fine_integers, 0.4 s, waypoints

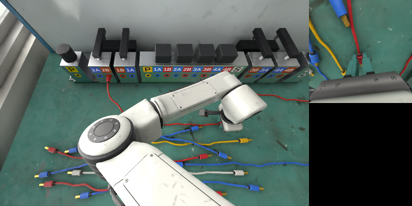R 630 -88 17, 2 -24 -97, 100 5 0, 16. Base. Head 0 67. Camera 500 195 543, 39 0 -92, 0 -100 0
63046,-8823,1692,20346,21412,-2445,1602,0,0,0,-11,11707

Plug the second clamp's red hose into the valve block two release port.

63172,-8714,3063,20177,21631,-2514,31,13,1,-2,-13,11705
